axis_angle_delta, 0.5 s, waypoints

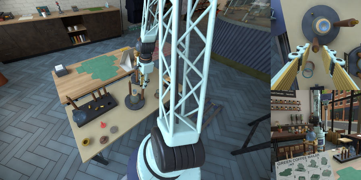R 487 -260 968, 0 0 -100, 97 -26 0, 38. Base. Camera 42 163 1581, 53 -40 -75, -60 -80 0

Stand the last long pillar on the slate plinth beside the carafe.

position: 2.3 5.1 4.9; rotation: 0.20 0.12 0.97 1.3
